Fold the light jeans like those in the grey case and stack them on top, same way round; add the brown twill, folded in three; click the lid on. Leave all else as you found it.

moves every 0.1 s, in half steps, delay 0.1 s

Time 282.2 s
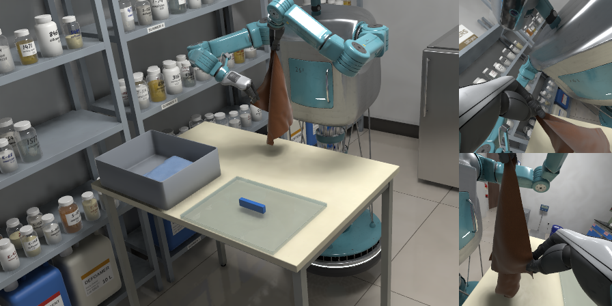C526 R504678718542588521563488423000t516542625i523552626m504544624e453652794 L528635727490598518515519403000t508447621i520462621m506442631e584634669

R488478468488496516500 L506504500494484502500
R490478468488496518500 L506504500494482502500
R490476466488496518500 L506506498494482504500e528490488
R492476468488496518500 L506508500494482504500
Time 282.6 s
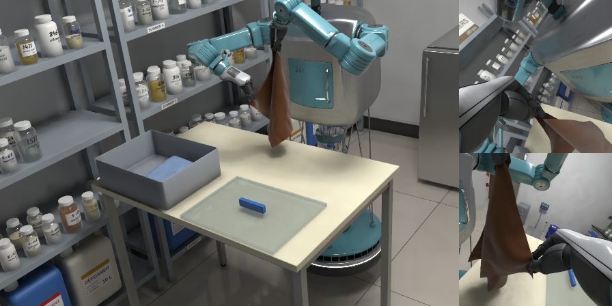C526 R501674711531594515566490426000t516542625i523552626m504544624e454648788 L529636726486598512527516405000t508447621i520462621m506442631e588633667

R494476468488496518500 L506508500494482504500
R494474470488496518500 L506508500494482502500
R496474470488496518500 L506508500494480502500
R496474472486498516500 L506510500494480502500
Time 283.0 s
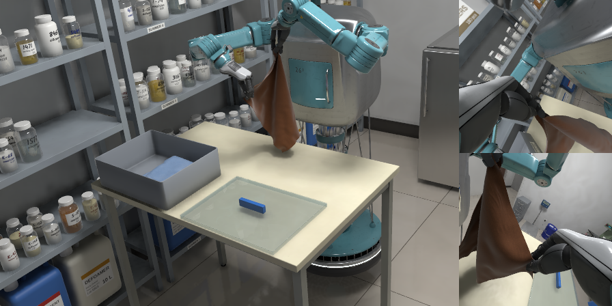C526 R499669704518598507570492429000t516542625i523551626m504544624e456643783 L530638726483598505539512409000t508447621i520462621m506442631e593631665

R498474474486496516500 L506510500494482502500
R498474474488496516500 L504510502494484502500
R500474476488498516500 L504512500494484502500
R502474478488498516500e506472492 L506512500494482502500
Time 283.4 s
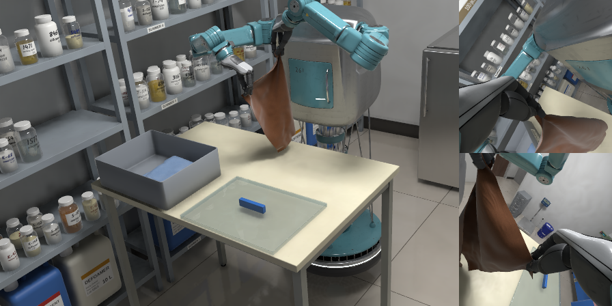C526 R498663698507600498572494431000t516542625i523551626m504544624e458638779 L531640726481598499550509414000t508447621i520462621m506442631e597630664

R504474480488498516500 L506512500494482502500
R506476482488498516500 L504512500494484502500
R506478482488496514500 L504512500496484502500
R504478484490496514500 L504512500496486500500
